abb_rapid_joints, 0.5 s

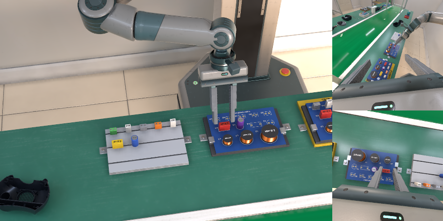R joints 67 53 -83 127 -127 83 74, 556 -250 68, 35 0 -94, 0 -100 0, 38. L joints 43 46 -14 119 -80 85 -1, 547 190 312, 19 -79 -58, -86 -42 29, 128. Torso joints 667. Base. Camera 1511 -536 1306, -63 8 -77, 15 99 -2
T_ROB_R: MoveAbsJ [67.2,53.0,-82.5,126.6,-127.2,83.4,74.2], vmax, fine, tool0;
T_ROB_R: g_MoveTo 37.8;
T_ROB_L: MoveAbsJ [42.6,46.3,-14.0,118.9,-80.1,85.2,-1.3], vmax, fine, tool0;
T_ROB_L: g_MoveTo 128.0;
Set_torso [666.6];
Set_base [0.0,0.0,0.0];

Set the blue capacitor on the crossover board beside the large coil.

T_ROB_R: MoveAbsJ [68.0,68.0,-81.3,123.1,-121.3,73.3,58.7], vmax, fine, tool0;
T_ROB_R: g_MoveTo 34.8;
T_ROB_L: MoveAbsJ [42.6,46.3,-14.0,118.9,-80.1,85.3,-1.3], vmax, fine, tool0;
Set_base [0.0,0.2,0.0];
